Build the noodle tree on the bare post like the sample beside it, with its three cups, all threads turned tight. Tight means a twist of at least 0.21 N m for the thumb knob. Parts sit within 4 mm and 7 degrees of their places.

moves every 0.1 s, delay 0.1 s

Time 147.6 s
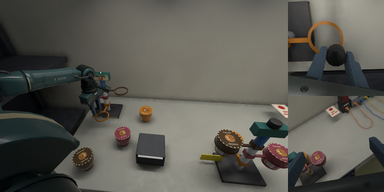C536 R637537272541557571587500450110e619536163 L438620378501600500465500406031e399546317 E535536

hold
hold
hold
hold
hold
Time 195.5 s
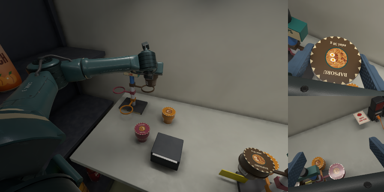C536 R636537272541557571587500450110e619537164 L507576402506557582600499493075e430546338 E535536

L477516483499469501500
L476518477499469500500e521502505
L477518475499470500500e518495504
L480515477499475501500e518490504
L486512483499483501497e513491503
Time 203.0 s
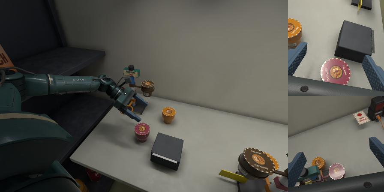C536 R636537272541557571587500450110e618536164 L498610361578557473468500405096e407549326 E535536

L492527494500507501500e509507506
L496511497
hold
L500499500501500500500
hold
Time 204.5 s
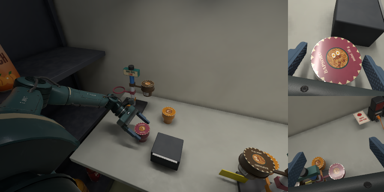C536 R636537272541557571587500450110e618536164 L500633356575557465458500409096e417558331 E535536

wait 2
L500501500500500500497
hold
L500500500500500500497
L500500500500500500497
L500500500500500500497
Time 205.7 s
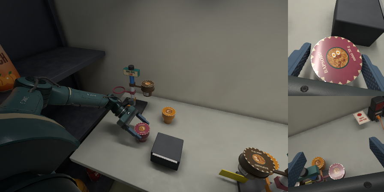C536 R636537272541557571587500450110e618536164 L500633356575557465458500409083e417558331 E535536

L500500500500500500497
L500500500500500500497
L500500500500500500497
L500500500500500500497
L500500500500500500497
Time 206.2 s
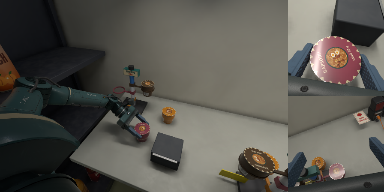C536 R636537272541557571587500450110e618536164 L500633356575557465458500409076e417558331 E535536

L500500500500500500497
L500500500500500500497
L500500500500500500497
L500493500500500500497
L500481501500499500497
L500470507501495500497
L501462516500489500497
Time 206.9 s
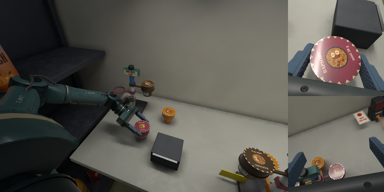C536 R636537272541557571587500450110e618536164 L500627357575557467460500409075e415556330 E535536

L501459524500484500497
L501459530500480500497
L498462535499476500497
L494468538499474500497
L489476540500472499497
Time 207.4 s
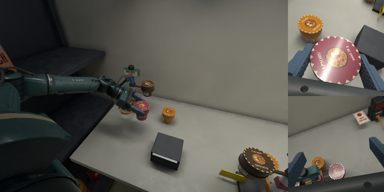C536 R636537272541557571587500450110e618536164 L499606373582558496495500400075e406548325 E535536

L484486541500471499497
L479495540500471500497
L474499539500471500497
L470500534499473500497
L468500528499476500497
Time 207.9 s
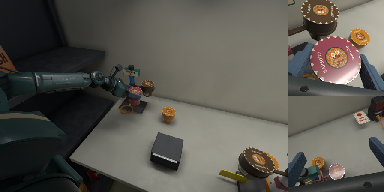C536 R636537272541557571587500450110e618536164 L488601395572557540548501412075e401546320 E535536

L467500524500478500500
L467500519500481499500
L469500513500484499500
L480500507500490500500
hold
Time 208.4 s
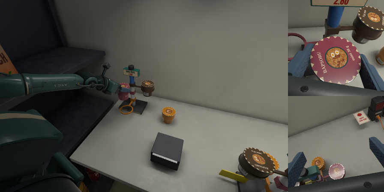C536 R636537272541557571587500450110e618536164 L471601405554556563576500435075e397545316 E535536

L499500501
hold
hold
L496501510499500500500
L492501522
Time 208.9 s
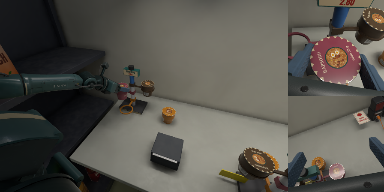C536 R636537272541557571587500450110e618536164 L470601406553557563576500436075e396545315 E535536

L489501530
L486501534
L486501535500499500500
L486501534
L487502531
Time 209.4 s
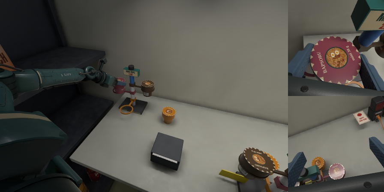C536 R636537272541557571587500450110e618536164 L463601423553557563577499436075e403546322 E535536

L490503525
L494510515
L498519505
L500524500
L500524500500500500497
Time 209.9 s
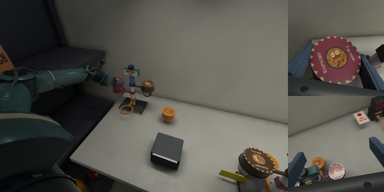C536 R636537272541557571587500450110e618536164 L460608432553557563577499436075e411551328 E535536

L500521500500500500497
L500516500
L499509500
hold
L499501500500500501497
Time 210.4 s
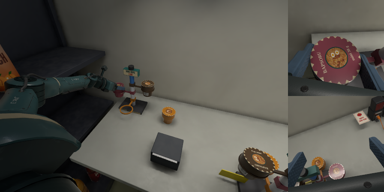C536 R636537272541557571587500450110e618536164 L460616432553557563577499436075e414557330 E535536

L499501500500500501497
L499501500500499500497
L499501500500499500497
L499501500500500500497
L499501500499500500497
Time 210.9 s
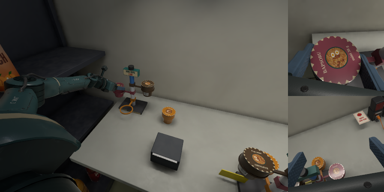C536 R636537272541557571587500450110e618536164 L460616432552557563577500436075e414556329 E535536

L499501500499500500497
L499501500500500500497
L499501500500500500497
L499501500500500500522
hold
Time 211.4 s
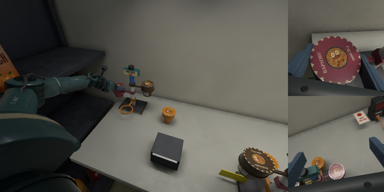C536 R636537272541557571587500450110e618536164 L460616432553557563577500436075e414556330 E535536

L500499501
hold
hold
hold
L500498499
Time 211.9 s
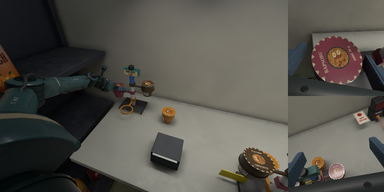C536 R636537272541557571587500450110e618536164 L460616432552557563577500436097e414556329 E535536

L497491495
L493483491
L490479489
L491480490
L495488494
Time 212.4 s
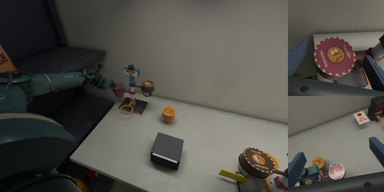C536 R636537272541557571587500450110e618536164 L456609428552557563577500436097e408552326 E535536

L499496498
hold
hold
L510498489498500501500
L521497478496500502500
Re499500500 L528496471495500504500e493486495
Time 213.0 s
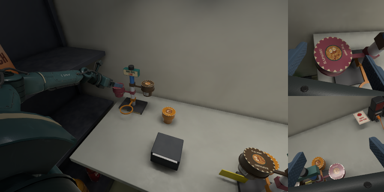C536 R636537272541557571587500450110e619536164 L458606425552559562577500436097e405549324 E535536

L531496468494501505500e494487497
L533495466494500504500
L535496463494500505500
L535495462494500505500
L535495462493500505500
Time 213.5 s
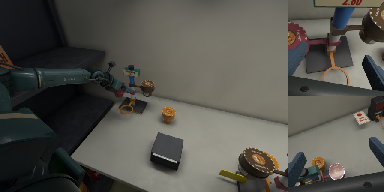C536 R636537272541557571587500450110e618536164 L475604407547569556576500436097e403544322 E535536

L536494462493500505500
L537495461493500506500
L538496463493500506500e520493515
L540499465493500506500e525491519
L543504472493501505500e535491523
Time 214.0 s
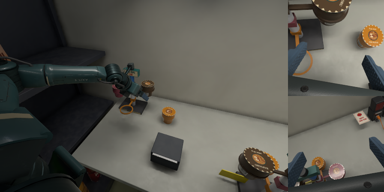C536 R636537272541557571587500450110e618536164 L495601386539579547577500436097e408542327 E535536

L545512481493501505500
L545519494494500505500
L543526506494500504500
L540529516495500503500
L536530521497500503500
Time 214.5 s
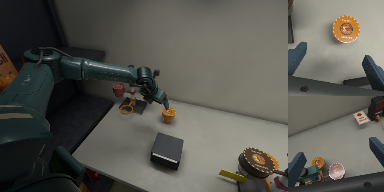C536 R636537272541557571587500450110e618536164 L519609379531588537577500436097e432540339 E535536

L531528521498500502500
L525523518498500501500
L514514512
L504504506
L500500502
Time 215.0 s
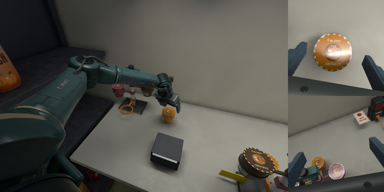C536 R636537272541557571587500450110e618536164 L534622389527591532577500436097e454547343 E535536

hold
hold
L500509501
L500520502500501501500
L500525502
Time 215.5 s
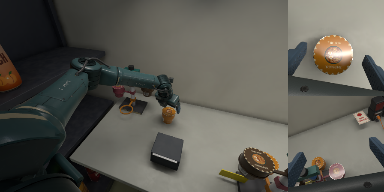C536 R636537272541557571587500450110e618536164 L535625389528590532577500436097e455548343 E535536

L500524501500500500500
L500516500
L500506501
hold
L500500500
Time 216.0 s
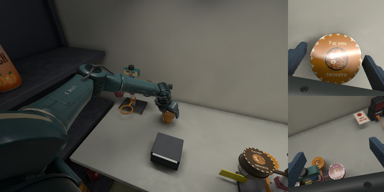C536 R636537272541557571587500450110e618536164 L535633390527591532576500435097e457553342 E535536

L500500500500500500497
hold
L500500500500500500497
hold
L500500500500500500497
hold
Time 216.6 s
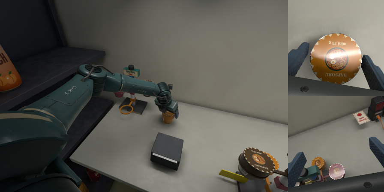C536 R636537272541557571587500450110e618536164 L535633390527591532576500435091e457553342 E535536

L500500500500500500497
hold
L500500500500500500497
hold
L500500500500500500497
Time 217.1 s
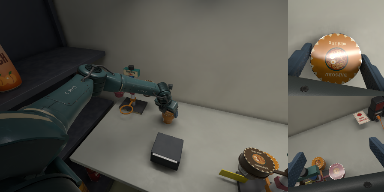C536 R636537272541557571587500450110e618536164 L535633390527591532576500435082e458553342 E535536

hold
L500500500500500500497
hold
L499500500500500500497
hold
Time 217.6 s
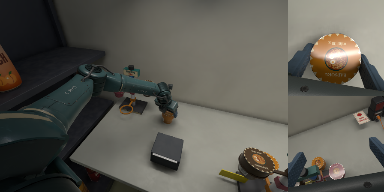C536 R636537272541557571587500450110e618536164 L535633390527591532576500435076e458553342 E535536

L500499500500500500497
L499491499500500500497e498492501
L497480499500500500497e494487502
L484476498500500500497e479485501
L469480496500500500497e466485499
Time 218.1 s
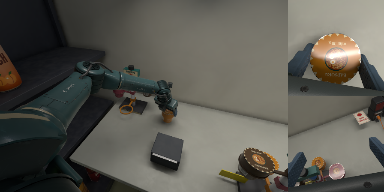C536 R636537272541557571587500450110e618536164 L534629390527591532576500436074e456550343 E535536

L459485495500500500497
L455488494500500500497
L454490493499500500497
L453490494500500500497
L453491494500500500497
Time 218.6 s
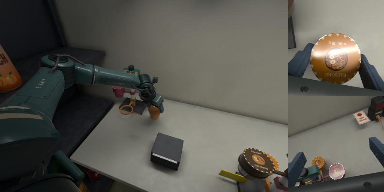C536 R636537272541557571587500450110e618536164 L512621387527591532577500436074e433545340 E535536

L453491494500500500497
L459492494500500500497
L467494495500500500497
L480496498500500501497
L493498500499500501497
